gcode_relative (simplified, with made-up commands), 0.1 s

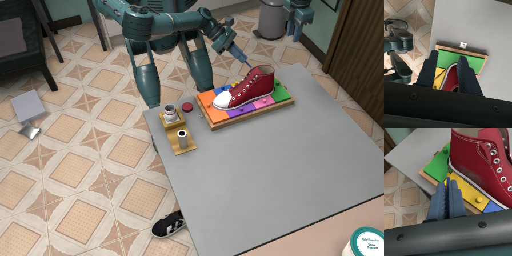R 356 183 842, 60 53 -60, 72 -69 11, 6. L 402 351 922, -1 0 -100, 100 -1 -1, 30. Base. Camera 1222 -303 1647, -61 19 -77, 36 93 -6

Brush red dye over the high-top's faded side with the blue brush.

T1 G91 G1 X0.0 Y0.0 Z0.0 A0.0 B0.0 C0.0 S0.2
